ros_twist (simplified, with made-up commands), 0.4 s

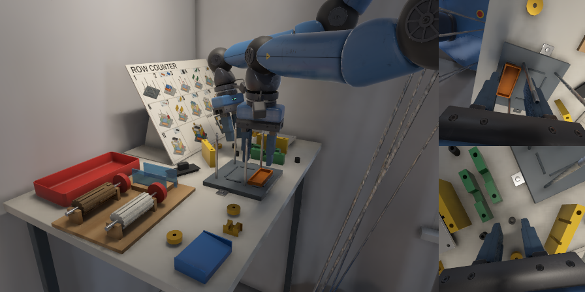R 472 -123 63, -28 8 -96, 26 96 0, 33. L 334 48 80, 0 -1 -100, 99 12 0, 43. Base. Camera 129 626 326, 44 -83 -34, -88 -47 2

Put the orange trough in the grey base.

right_twist: {linear: {x: 0.000, y: 0.000, z: 0.000}, angular: {x: 0.00, y: 0.00, z: 0.00}}
right_gripper: {position: 0.033}
left_twist: {linear: {x: -0.001, y: 0.006, z: 0.098}, angular: {x: 0.00, y: -0.01, z: 0.02}}
left_gripper: {position: 0.043}
cmd_vel: {linear: {x: 0.000, y: 0.000}, angular: {z: 0.000}}
